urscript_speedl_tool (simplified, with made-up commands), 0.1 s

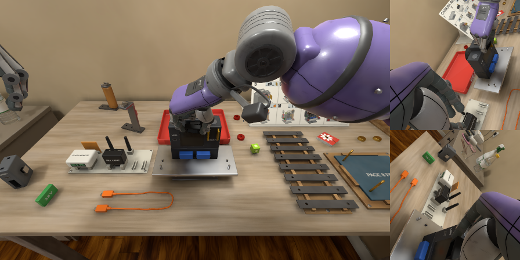R -7 242 292, 6 95 30, -98 0 19, 20, tips 14 22 124, 15 70 125, 6 45 63, -10 43 56. L -276 119 198, 0 100 0, -64 0 -77, 14, tips 15 -32 124, 23 -61 126, 7 -62 125, -10 -40 66. Base. Head 0 40. Camera 438, 0 64 77, 100 0 0

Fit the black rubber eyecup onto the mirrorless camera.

right: speedl(in_tool([-0.004, -0.011, -0.007, -0.01, 0.05, -0.04]), a=5)
right: rq_move(242)
right: set_thumb([0.000, 0.000, 0.000])
right: set_index([0.000, 0.000, 0.000])
right: set_middle([0.000, 0.000, 0.000])
right: set_ring([0.000, 0.000, 0.000])
left: speedl(in_tool([0.000, 0.000, 0.000, 0.00, 0.00, 0.00]), a=5)
left: rq_move(217)
left: set_thumb([0.000, 0.000, 0.000])
left: set_index([0.000, 0.000, 0.000])
left: set_middle([0.000, 0.000, 0.000])
left: set_ring([0.000, 0.000, 0.000])
set_base([0.000, 0.000, 0.00])
set_head([0.00, 0.00])
